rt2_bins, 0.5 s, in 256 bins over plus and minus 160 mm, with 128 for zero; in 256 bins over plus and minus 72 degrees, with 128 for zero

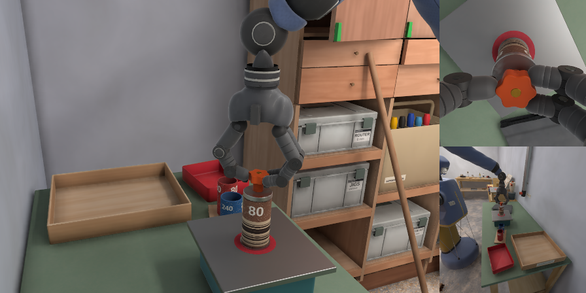R 703 -1 1038, -1 0 -100, -98 21 1, 26, tips 0 -25 158, 15 23 159, -15 23 158. Camera 727 656 1338, 7 -94 -34, -100 -8 2

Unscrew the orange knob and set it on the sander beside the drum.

0 127 128 128 128 128 227 238 128 127 128 128 128 128 128 128 128
